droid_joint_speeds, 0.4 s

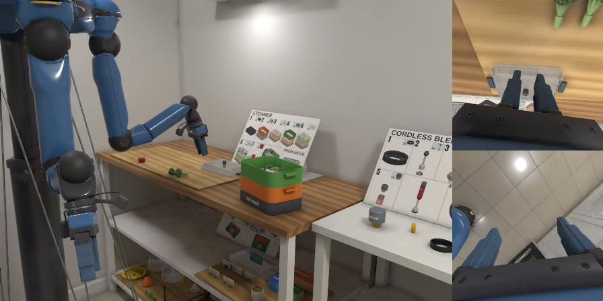R joints 57 -7 118 0 -92 105, 288 -535 84, 19 -29 -94, 27 -90 33, 94. L joints 34 0 119 0 -102 2, 410 440 119, 23 16 -96, -59 81 -1, 24. Torso joints 790. Base. Camera 629 -1308 530, -6 97 -22, 100 7 0

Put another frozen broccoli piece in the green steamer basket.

[0.00, 0.00, 0.00, 0.00, 0.00, 0.00, 0.00, 0.31, -0.05, -0.15, 0.03, 0.10, -0.05, 0.74, 0.000, 0.000, 0.000, 0.000]
